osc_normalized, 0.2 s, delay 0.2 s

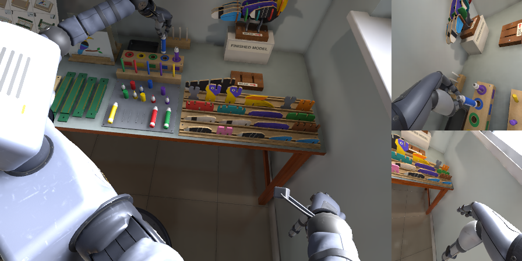R 437 -427 994, 0 0 -100, 100 0 0, 96, tips 15 -12 123, 21 106 124, 4 106 125, -13 107 122, -28 104 102. L 701 405 961, 3 8 -100, -100 2 -3, 2, tips 15 -34 124, 16 -57 125, 7 -45 63, -10 -43 56, -22 -42 51. Base. Camera 79 -320 1649, 44 34 -83, 69 -72 6

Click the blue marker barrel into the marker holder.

[0.000, 0.000, 0.000, 0.000, 0.000, 0.000, -1.00, 0.000, 0.000, 0.000, 0.000, 0.000, 0.000, 0.000, 0.000, 0.000, 0.000, 0.000, 0.000, 0.000, 0.000, 0.000, -0.002, 0.001, -0.030, 0.000, 0.000, 0.000, 1.00, 0.000, 0.000, 0.000, 0.000, 0.000, 0.000, 0.000, 0.000, 0.000, 0.000, 0.000, 0.000, 0.000, 0.000, 0.000, 0.000, 0.000, 0.000]
